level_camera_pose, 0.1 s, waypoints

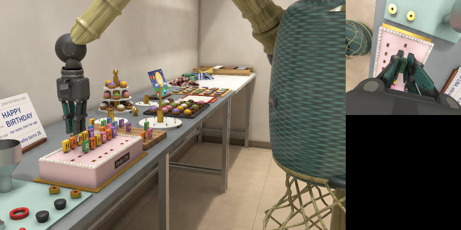R -292 281 1017, -1 100 0, -94 -1 34, 11. Base. Camera 447, 0 23 97, 100 0 0
R427570504499600500406499534011 B500500500

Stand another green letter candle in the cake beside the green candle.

R427579504499600500406499535000 B501500500
